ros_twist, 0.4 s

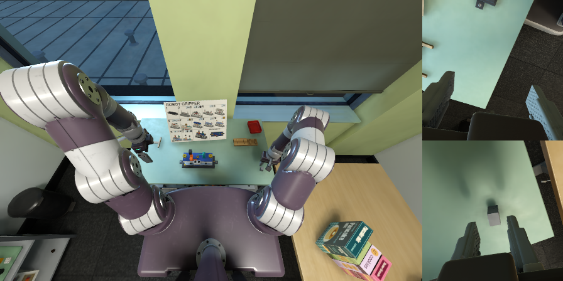R 361 -341 73, 0 1 -100, -27 -96 -1, 37. L 332 299 311, 1 -1 -100, -99 -16 -1, 94. Base. Head 0 58. Camera 12 0 916, 53 0 -85, 0 -100 0

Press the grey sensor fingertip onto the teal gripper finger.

right_twist: {linear: {x: 0.003, y: 0.000, z: -0.008}, angular: {x: 0.00, y: 0.00, z: 0.00}}
right_gripper: {position: 0.037}
left_twist: {linear: {x: -0.003, y: 0.010, z: 0.005}, angular: {x: 0.00, y: 0.00, z: 0.00}}
left_gripper: {position: 0.094}
cmd_vel: {linear: {x: 0.000, y: 0.000}, angular: {z: 0.000}}
head: {pan: 0.00, tilt: 0.00}
